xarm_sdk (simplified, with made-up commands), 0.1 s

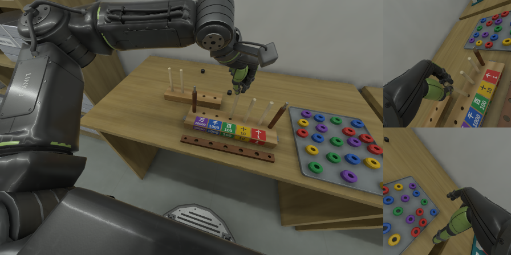R 538 -501 1014, 1 0 -100, 94 35 1, 96, tips 15 -12 123, 23 106 124, 6 106 125, -10 40 66, -21 39 60. L 473 -19 970, 9 -6 -99, -81 57 -11, 2, tips 16 -39 124, 24 -56 125, 6 -57 125, -10 -43 56, -22 -42 51. Base. Camera 94 19 1224, 60 18 -78, 29 -96 0
right.set_servo_cartesian([537.5, -500.9, 1013.5, 179.2, 0.2, 110.4])
right.set_gripper_position(850)
right.move_thumb(15.2, -12.3, 123.0)
right.move_index(23.2, 105.5, 124.3)
right.move_middle(6.2, 106.3, 125.3)
right.move_ring(-9.6, 39.9, 66.5)
right.move_little(-21.4, 39.4, 59.9)
left.set_servo_cartesian([473.2, -18.9, 970.2, -173.6, 0.3, -125.1])
left.set_gripper_position(18)
left.move_thumb(15.6, -39.2, 123.9)
left.move_index(23.7, -55.6, 125.4)
left.move_middle(6.0, -56.8, 125.3)
left.move_ring(-10.2, -42.8, 55.6)
left.move_little(-22.1, -42.1, 51.0)
base.move(0.0, 0.0, 0.0)

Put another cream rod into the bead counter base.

right.set_servo_cartesian([537.6, -500.7, 1013.6, 179.2, 0.3, 110.4])
right.move_thumb(14.9, -12.0, 123.1)
right.move_index(22.6, 105.7, 124.2)
right.move_middle(5.5, 106.3, 125.3)
right.move_ring(-9.6, 39.9, 67.0)
right.move_little(-21.3, 39.5, 59.9)
left.set_servo_cartesian([472.0, -19.3, 958.5, -172.9, 0.6, -125.0])
left.set_gripper_position(0)
left.move_thumb(16.7, -51.6, 119.1)
left.move_index(22.5, -49.5, 123.2)
left.move_middle(6.2, -50.3, 122.4)
left.move_ring(-10.3, -43.0, 55.2)
left.move_little(-21.7, -42.2, 51.2)
